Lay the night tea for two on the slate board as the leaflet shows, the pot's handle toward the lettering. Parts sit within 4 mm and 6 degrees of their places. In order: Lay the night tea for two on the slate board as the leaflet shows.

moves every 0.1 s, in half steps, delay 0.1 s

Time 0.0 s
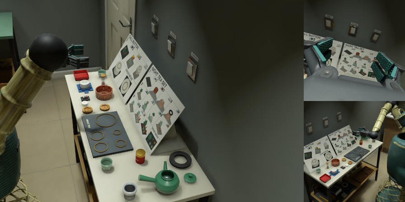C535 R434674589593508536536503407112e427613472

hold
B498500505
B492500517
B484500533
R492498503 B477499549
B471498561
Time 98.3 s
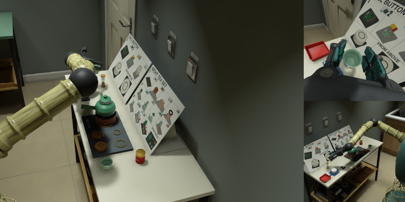C535 R432730665542551575587500451054e446663510

R497476393498506501500
R498476392497506499500
R502478395498508501500
R505478395498508501500
R508476396498508501500
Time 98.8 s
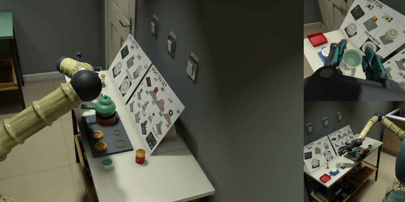C535 R432723636546551572584500446054e452654487

R511476394498508501500
R514476394498506501500
R517476395497506499500
R522474396499508498500
R523476398500508500500
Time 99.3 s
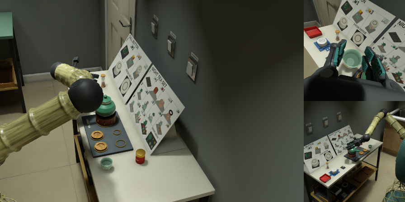C535 R436717607550552569581500442054e455648461

R528476398498508501500
R529478396498506501500
R529486396498506501500
R529498396500506500500
R529522404500506500500
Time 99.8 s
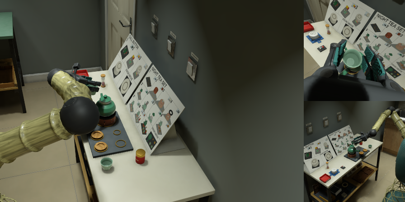C535 R443711579554552567578500437054e455649430

R526544413498506501500
R521568428498506501500
R517586444498506501500
R513598461500506500500
R507602474500504500500
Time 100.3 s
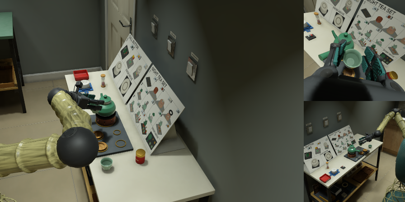C535 R449728559557552564574500433054e459663416

R505596485500504500500
R502580492
R499558498
R499538498
R499526498498502501500
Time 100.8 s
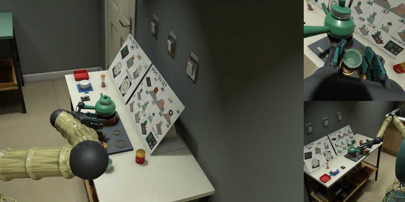C535 R450749556559552562573500432054e465674420

R500516500
R499508503
R498504501
hold
hold
